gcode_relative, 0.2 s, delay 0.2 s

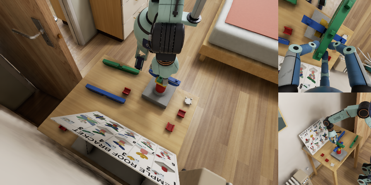R 435 94 211, -27 10 -96, 28 96 3, 20, tips 0 -22 147, 13 9 147, -14 9 147. Camera 822 60 709, -49 -8 -87, -24 97 5

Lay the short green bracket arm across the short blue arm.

G91 G1 X0.1 Y0.5 Z-0.5 A0.0 B0.0 C0.0 S5.1
